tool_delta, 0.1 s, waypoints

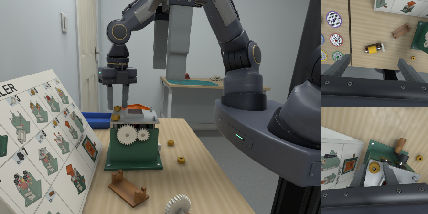R -129 184 654, 0 100 1, 85 0 53, 38. L 9 20 288, 0 100 0, -15 0 99, 110. Base. Camera 345, 2 27 96, 100 -6 0

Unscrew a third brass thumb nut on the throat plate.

R499500505500500502500 L500500500 B500501500
